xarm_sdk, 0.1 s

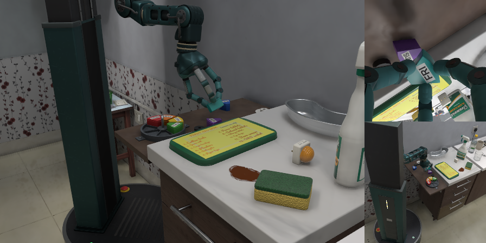R 386 -213 45, 54 -28 -79, 79 -14 59, 27, tips 0 -23 152, 18 10 153, -19 11 152. Base. Camera 510 -1242 391, -19 91 -37, 98 19 -4
arm.set_servo_cartesian([385.6, -213.0, 45.3, 143.3, 8.4, 73.5])
arm.set_gripper_position(155)
arm.move_thumb(0.0, -22.6, 152.2)
arm.move_index(17.9, 10.3, 152.6)
arm.move_middle(-19.2, 11.1, 151.8)
base.move(0.0, 0.0, 0.0)

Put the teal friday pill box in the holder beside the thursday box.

arm.set_servo_cartesian([360.7, -236.6, 45.2, 142.5, -3.5, 53.9])
arm.set_gripper_position(69)
arm.move_thumb(0.0, -17.0, 150.0)
arm.move_index(9.6, 7.2, 149.4)
arm.move_middle(-13.8, 7.9, 149.5)
base.move(0.2, 0.0, 0.0)
